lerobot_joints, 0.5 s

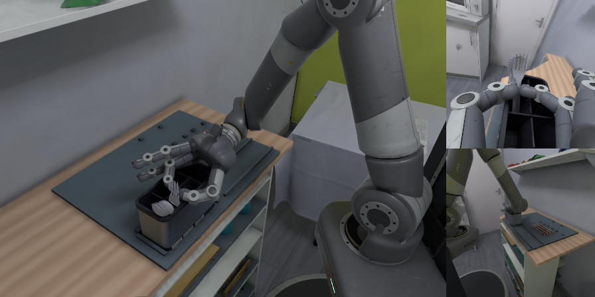R joints 42 19 -5 133 47 97 -105, 486 -73 141, 60 74 -28, 80 -56 22, 0, tips 0 -14 158, 30 100 175, 0 7 161, -30 99 175. Torso joints 566. Base. Camera 404 475 681, -3 -80 -60, -100 2 2
{"j1.pos": 42.1, "j2.pos": 19.1, "j3.pos": -5.5, "j4.pos": 133.5, "j5.pos": 46.6, "j6.pos": 96.8, "j7.pos": -105.0, "grip.pos": 0, "thumb_x.pos": 0.0, "thumb_y.pos": -14.2, "thumb_z.pos": 157.5, "index_x.pos": 30.3, "index_y.pos": 99.5, "index_z.pos": 174.8, "middle_x.pos": 0.0, "middle_y.pos": 7.4, "middle_z.pos": 161.0, "ring_x.pos": -30.3, "ring_y.pos": 99.4, "ring_z.pos": 174.9, "t1.pos": 565.7, "forward.pos": 0.0, "left.pos": 0.0, "turn_left.pos": 0.0}

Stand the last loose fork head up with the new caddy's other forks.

{"j1.pos": 42.5, "j2.pos": 16.8, "j3.pos": -6.8, "j4.pos": 133.4, "j5.pos": 44.6, "j6.pos": 96.1, "j7.pos": -102.5, "grip.pos": 3, "thumb_x.pos": 0.0, "thumb_y.pos": -18.5, "thumb_z.pos": 157.8, "index_x.pos": 30.3, "index_y.pos": 99.3, "index_z.pos": 174.9, "middle_x.pos": 0.0, "middle_y.pos": 11.5, "middle_z.pos": 161.2, "ring_x.pos": -30.3, "ring_y.pos": 99.2, "ring_z.pos": 175.0, "t1.pos": 565.7, "forward.pos": 0.0, "left.pos": 0.0, "turn_left.pos": 0.0}
